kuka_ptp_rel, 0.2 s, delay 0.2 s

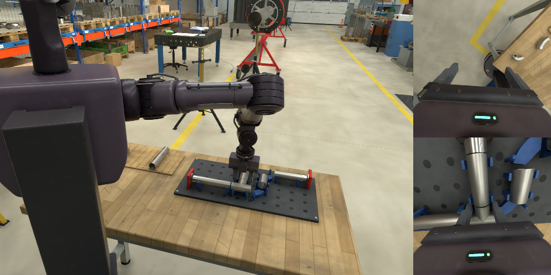R joints 74 122 -108 108 -57 -1 -72, 158 -571 48, 0 0 -100, -56 -83 0, 46. L joints -21 136 23 111 -68 37 136, 441 325 309, 0 0 -100, 0 -100 0, 110. Torso joints 813. Base. Camera -690 -119 713, 85 -30 -44, -32 -95 3

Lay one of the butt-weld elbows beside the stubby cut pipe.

R: PTP_REL {A1 1.23, A2 -1.16, A3 6.24, A4 4.54, A5 -7.00, A6 0.10, A7 5.54}
R: GRIP(56.3)
L: PTP_REL {A1 -0.04, A2 0.29, A3 0.17, A4 -0.26, A5 -0.10, A6 0.32, A7 -0.04}
SET_torso({t1 -1.9})
